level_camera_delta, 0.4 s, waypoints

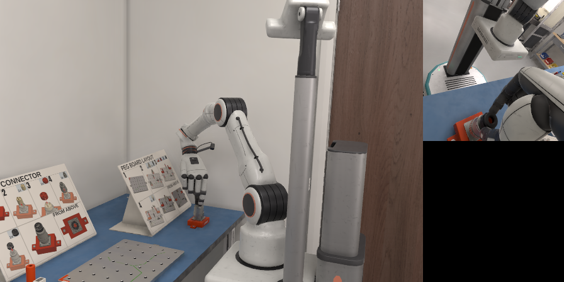R -37 509 1673, 2 100 1, 28 0 -96, 15, tips 22 40 176, 22 90 178, 9 64 89, -14 60 80, -31 59 72. Base. Camera 614, 0 15 99, 100 -3 0

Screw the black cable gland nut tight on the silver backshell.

R500501501500530502485t502521494i503480493m500500500r500500500l501500500 B500500500
